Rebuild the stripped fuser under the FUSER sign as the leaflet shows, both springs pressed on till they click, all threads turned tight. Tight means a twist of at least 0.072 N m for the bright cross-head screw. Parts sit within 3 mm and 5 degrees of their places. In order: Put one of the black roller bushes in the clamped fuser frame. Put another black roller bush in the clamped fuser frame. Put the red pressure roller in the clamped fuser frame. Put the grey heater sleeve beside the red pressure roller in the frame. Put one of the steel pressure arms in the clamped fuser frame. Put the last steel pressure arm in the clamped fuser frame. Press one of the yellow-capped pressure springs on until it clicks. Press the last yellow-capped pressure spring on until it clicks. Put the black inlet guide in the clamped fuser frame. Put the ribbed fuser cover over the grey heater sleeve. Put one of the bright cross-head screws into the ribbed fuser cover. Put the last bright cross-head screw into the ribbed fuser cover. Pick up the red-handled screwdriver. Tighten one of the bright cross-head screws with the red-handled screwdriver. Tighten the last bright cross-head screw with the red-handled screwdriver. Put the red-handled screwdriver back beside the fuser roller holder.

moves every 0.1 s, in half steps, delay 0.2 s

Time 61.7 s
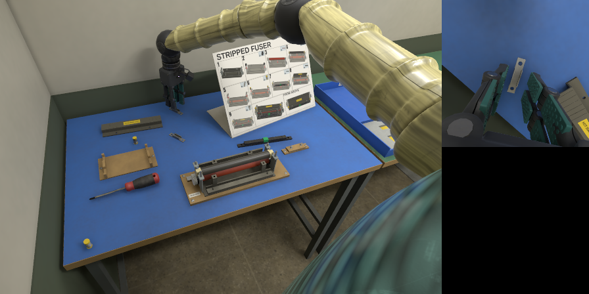C544 R458655475499600499442499419032e544549406

hold
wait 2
R500514498
R500528498
R500534498
R498526500
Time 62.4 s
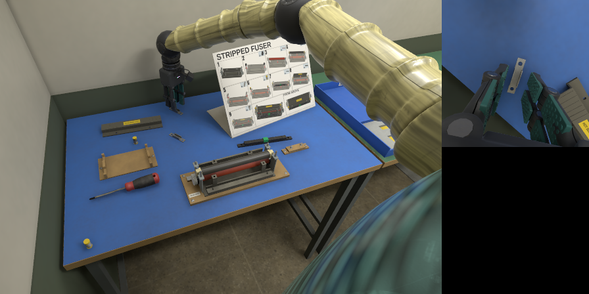C544 R458656474499600500442499419032e544550406

R498516498
R500504498
hold
R500498500500500500476
hold
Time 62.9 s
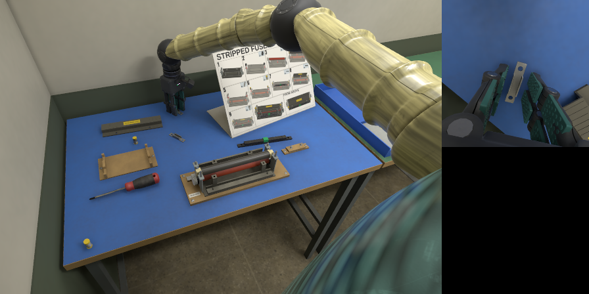C544 R458662474499600500442499419032e543553405

hold
hold
R500498498
hold
hold
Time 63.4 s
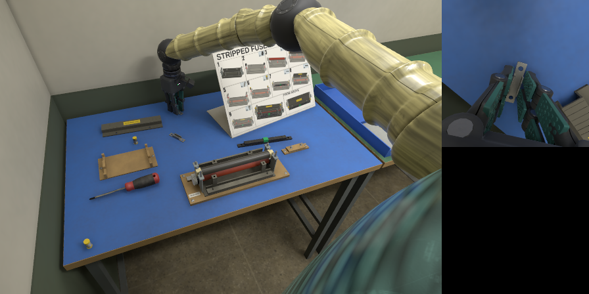C544 R458662474499600500442499419013e543553405

hold
R500482498
R505462495500504500500
R523436480500510500500e547446510
R543422462500514500500
R565422444498516500500
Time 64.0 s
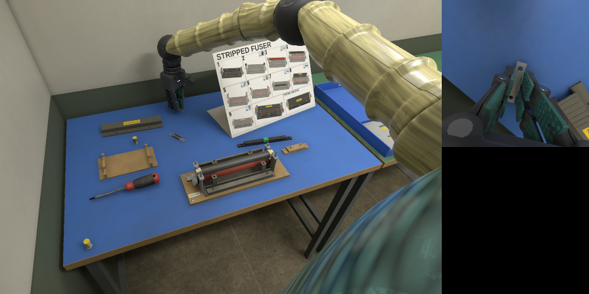C544 R459657473499600500440499420013e544550406

R578432430498516500500e605414504
R585448424498516498500e613426497
R588458420496516497500e606436492
R590464421496514499500e605444487
R591470419496514499500e608452482
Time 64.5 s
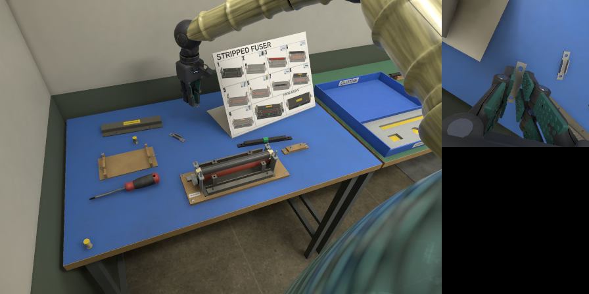C544 R479639457499600501429500430013e571527407

R593474417498516498500e605460479
R593478417498516498500e603468475
R593482417498514498500e602476472
R593486417498514498500e607486469
R593488417498516498500e607494467
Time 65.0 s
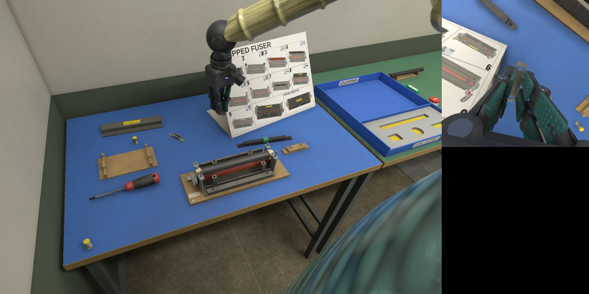C544 R504632435499600501420500441013e600514402

R593492415496516497500e608504463
R595498416496516497500e611516460
R593502417498516498500e611528456
R583510425498516498500e603536458
R571518435498514498500
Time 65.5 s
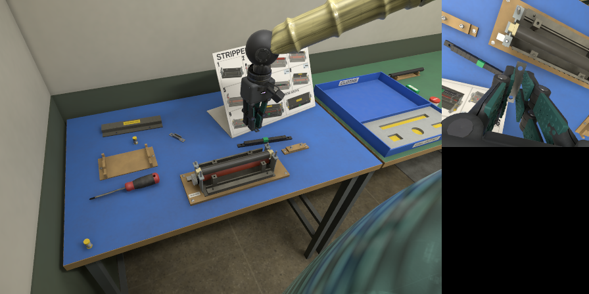C544 R530630413500600500412500453013e631514393

R545524460498510498500
R521524480498508498500
R506516493
R500506498500502500500
hold
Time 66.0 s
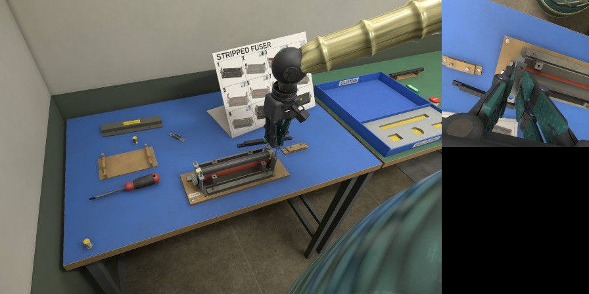C544 R543635401500600499407500462013e649523385

R500498498
hold
R498506500
R498512500
R498516500
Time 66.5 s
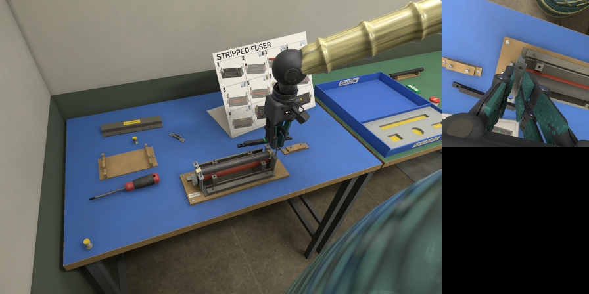C544 R543635401500600500407500463013e649523385

R498518500
R500522498
R500524498e492508507
R500520500e492508507
R500514500e493504505
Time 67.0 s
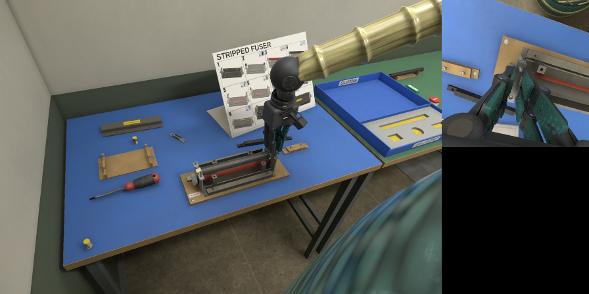C544 R543641401500600500407500463013e647523387

R498506500e495502503
hold
hold
hold
R500498500500500500510
R500498500500500500507
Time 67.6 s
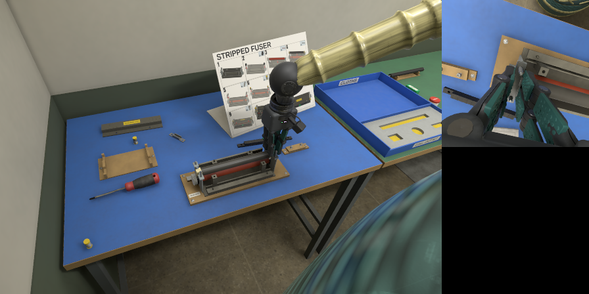C544 R543643401500600500407500463013e645524388

hold
hold
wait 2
R500484498
R498468498
R496464501500498500500
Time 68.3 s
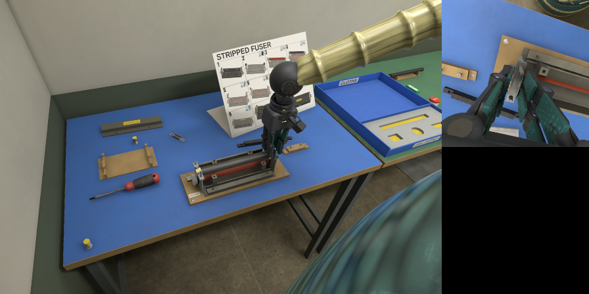C544 R543643401500600499407500463021e646524388

R489470504500494500511
R464478515500488500500
R435488525500484498500e419462536
R408498538500480498500e388462548
R395502543500478500500e376470548
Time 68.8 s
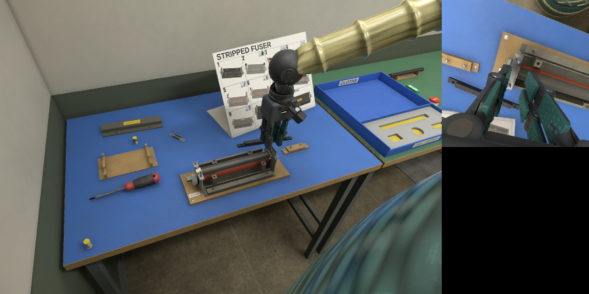C544 R540636403500600500409499458030e644520388

R388504546500478502500e374478543
R390508546500480502500e378492538
R390514546502480502500e383502533
R390516546502478502500e390512528
R388518546502478502500e391520524
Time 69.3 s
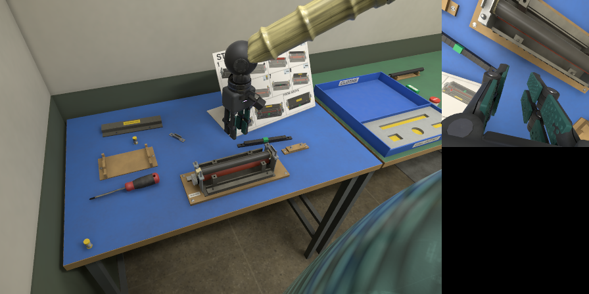C544 R512637414501600499419500442032e611513400

R391522545502480502500e394526521
R393526545502480502500e396534517
R394532545502478502500e397542513
R404544541502478502500e402550510
R419550536502480502500e419554508
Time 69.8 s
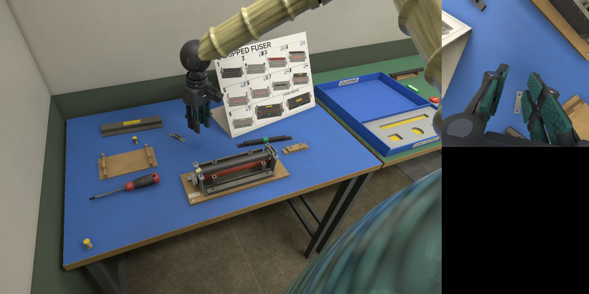C544 R482642426501600499432500427032e580519406

R448546524502484502500
R477536512502488502500
R493518505
hold
hold
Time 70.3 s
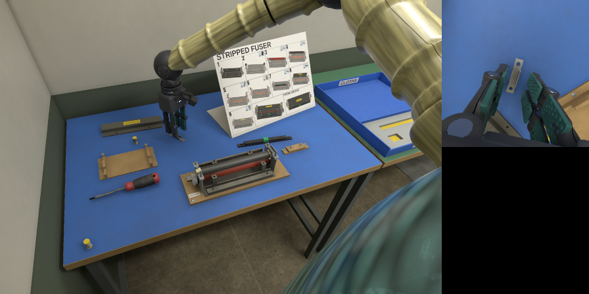C544 R464654434500600499445499416032e561531407

hold
R502514500
R502528500
R502532498
R500526498
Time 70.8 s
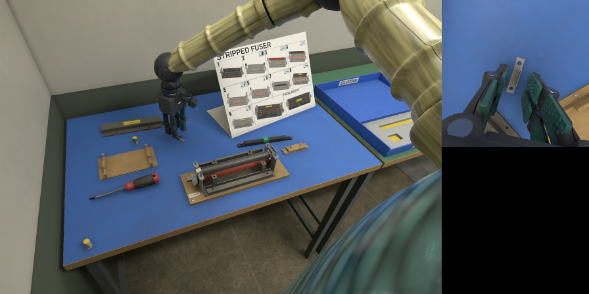C544 R464656434500600499446499416032e560532407

R500514500
R500504500
hold
R498500498500500500477
hold
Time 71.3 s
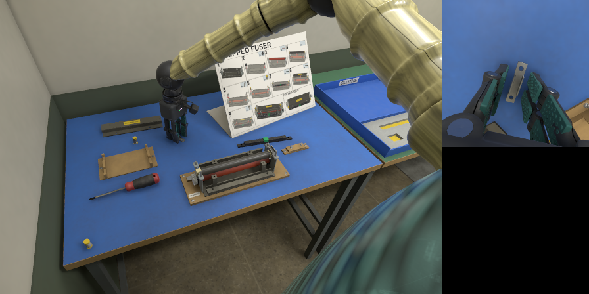C544 R464662434500600499446499416032e559535407

hold
hold
hold
hold
R500482498500502500500e508492500
R504460493500508500500e516480499
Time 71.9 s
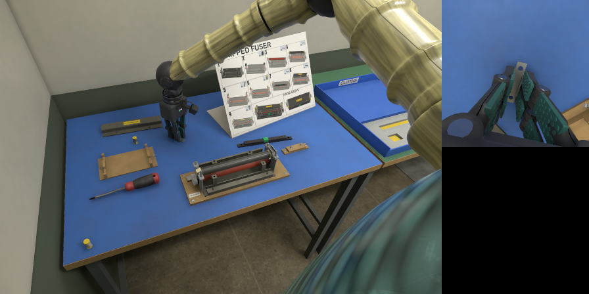C544 R464662434500600499446499416013e559535407

R512432472500516500500e532450494
R522418445500524500500e539430490
R531420421500528498500e544424487
R539434402500530498500e546426483
R543448393498530500500e541434482
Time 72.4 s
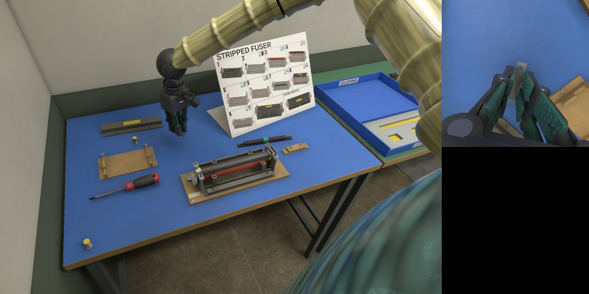C544 R467647426499600500434499425013e565525406

R546460387498530500500e537442481
R549468384498530498500e531444480
R547476383498530498500e524454483
R543486393496530497500
R537496410496526499500
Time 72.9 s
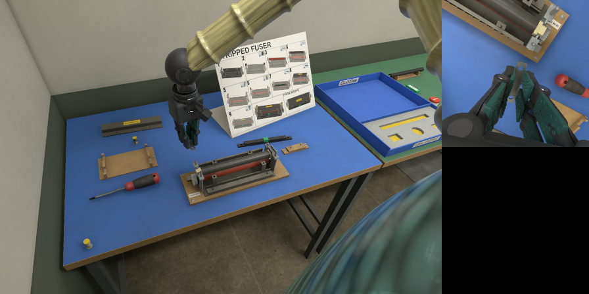C544 R480635396499600501416500446013e576506401

R524508442498520500500
R510514469498512500500e494502501
R502512488498506500500e497508504
Re500504502
hold
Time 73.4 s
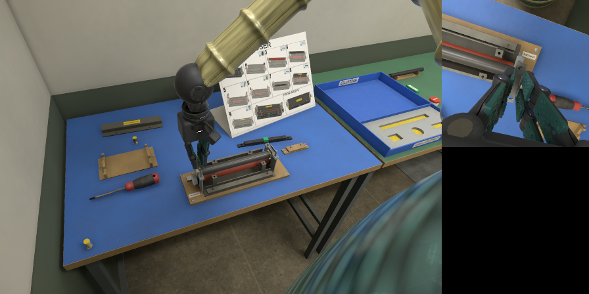C544 R487636379500600500407500462013e577500399

hold
hold
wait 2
R498500500
hold
hold
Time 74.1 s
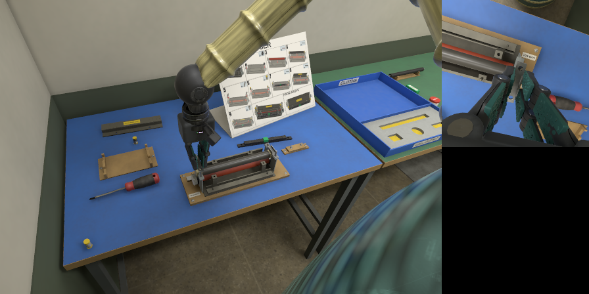C544 R487636379500600499407499463013e577500399

hold
R502506500
R502516500
R500524500
R500528500e490520508
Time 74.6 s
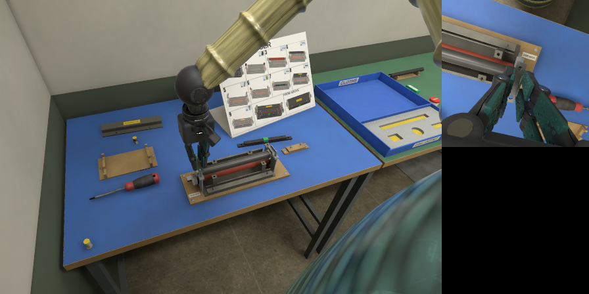C544 R487637379500600499407499463013e577500399

R500528498
R500522498
R500510500
hold
hold
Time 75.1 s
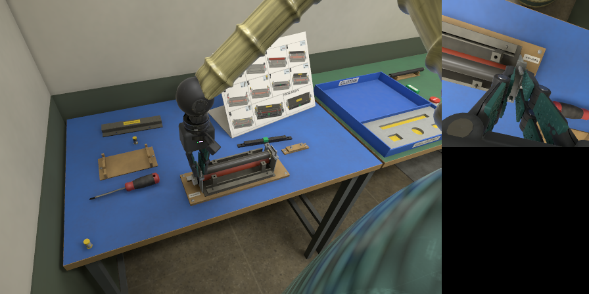C544 R487644380500600499407500463014e574504401

R500502500498500500510
R500500500500500500507
R498500498500500500500
R498500498
hold
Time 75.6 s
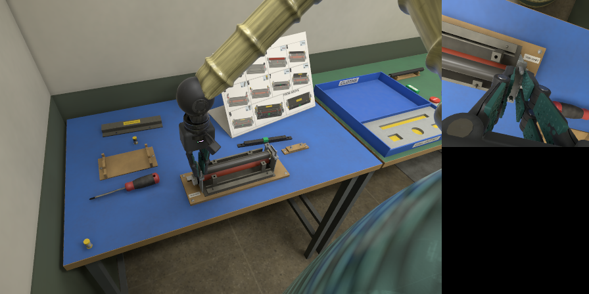C544 R487644380500600499407499463013e574505401

hold
hold
hold
R500484500
R498470500
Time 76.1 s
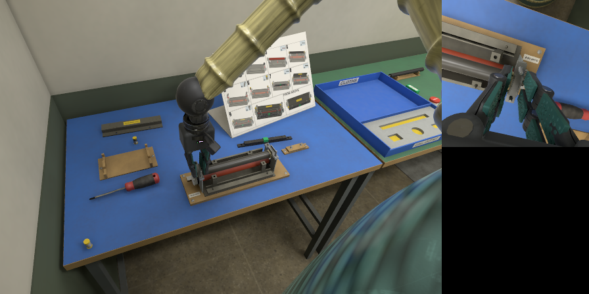C544 R487644380500600499407499463021e574505401

R497466495
R489470492500498500513e504486493
R470478479500496500500e478494495
R448488465500496498500e446492495
R427496448500496498500e412492490
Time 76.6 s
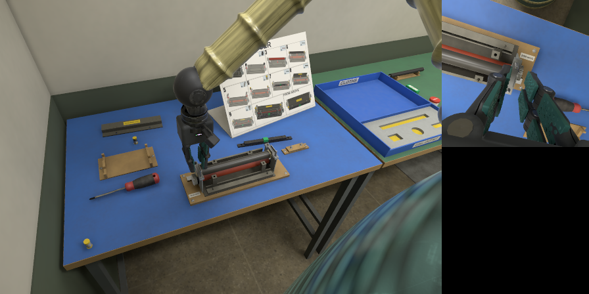C544 R486637378499600499408499462030e576501399

R413500435500494500500e399498487
R406502429500494500500e393504484
R406506431500494502500e392508479
R406510431500494502500e393512476
R406510431500494502500e396516472
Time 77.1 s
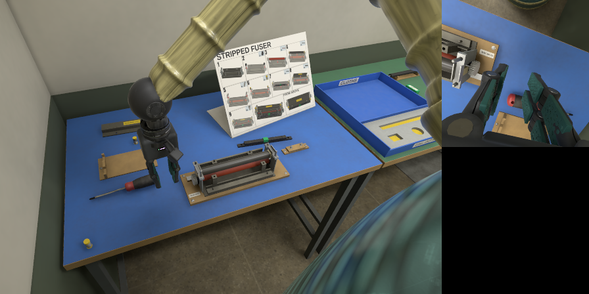C544 R464636362501600499410500457034e553500396

R408514432500494500500e398522470
R408518434500494502500e401524467
R408522432500494502500e401530463
R412526435500494502500e408534462
R417534440500494502500e414540464
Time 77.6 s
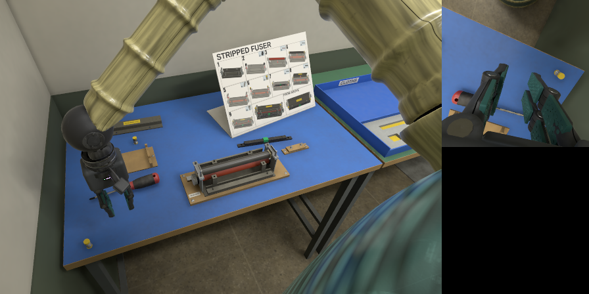C544 R439640344501600499412500452034e524505387

R429540448502494502500e423542466
R454538468502494502500
R479530485
R495516497
hold
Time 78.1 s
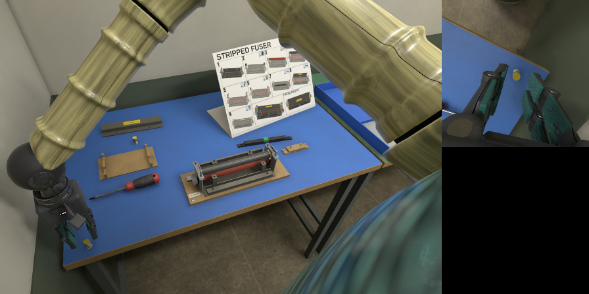C544 R421650330501600500415500448034e502515378

hold
hold
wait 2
R502498500
hold
hold
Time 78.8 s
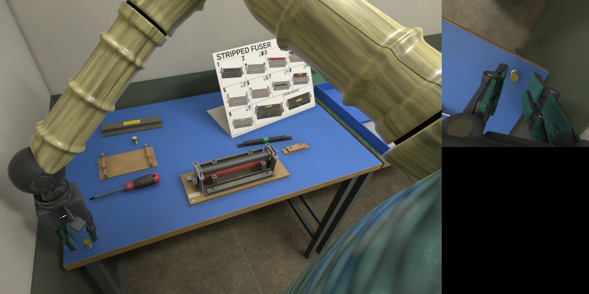C544 R421651330500600500415500448034e500516377

R500500500
hold
R500502500
R502510500
R502520498
R500528498
R500528500e495524505
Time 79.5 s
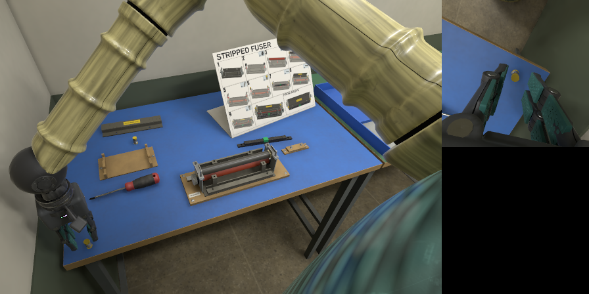C544 R421652330500600500415500448034e500516377

R500526502e493522503
R502522502500498500500
R500512500
R500502498500500500500
hold
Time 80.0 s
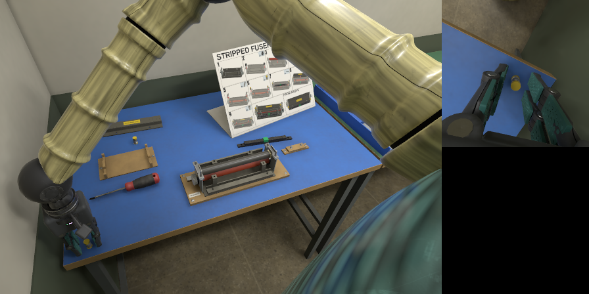C544 R422659330500600500415500447034e498521377

R500500500500500500466
hold
hold
hold
hold
